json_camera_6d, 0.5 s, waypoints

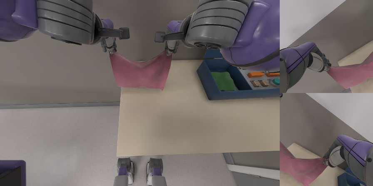R 100 -154 383, -3 30 95, 1 -95 30, 0, tips 11 39 125, 18 49 125, 3 48 125, -13 47 122. L -99 -156 378, 0 31 95, 3 95 -31, 0, tips 13 -41 125, 22 -48 125, 5 -51 126, -13 -47 122. Base. Head 0 60. Camera 1285, 0 -50 -87
{"right": {"position": [0.100, -0.154, 0.383], "rotation": [-1.000, -0.019, -0.022, 0.011, -0.954, 0.301], "gripper": 0.000, "thumb": [0.011, 0.039, 0.125], "index": [0.018, 0.049, 0.125], "middle": [0.003, 0.048, 0.125], "ring": [-0.013, 0.047, 0.122]}, "left": {"position": [-0.099, -0.156, 0.378], "rotation": [1.000, -0.028, 0.012, 0.030, 0.950, -0.311], "gripper": 0.000, "thumb": [0.013, -0.041, 0.125], "index": [0.022, -0.048, 0.125], "middle": [0.005, -0.051, 0.126], "ring": [-0.013, -0.047, 0.122]}, "base": [0.000, 0.000, 0.000], "head": [-0.001, 1.049]}

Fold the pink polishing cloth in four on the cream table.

{"right": {"position": [0.101, -0.153, 0.380], "rotation": [-1.000, 0.004, -0.008, -0.006, -0.953, 0.304], "gripper": 0.000, "thumb": [0.017, 0.058, 0.118], "index": [0.019, 0.037, 0.120], "middle": [0.004, 0.044, 0.123], "ring": [-0.013, 0.048, 0.122]}, "left": {"position": [-0.099, -0.154, 0.380], "rotation": [1.000, -0.004, 0.001, 0.005, 0.951, -0.309], "gripper": 0.000, "thumb": [0.017, -0.063, 0.117], "index": [0.020, -0.037, 0.121], "middle": [0.005, -0.043, 0.123], "ring": [-0.013, -0.048, 0.122]}, "base": [0.000, 0.000, 0.000], "head": [-0.001, 1.049]}
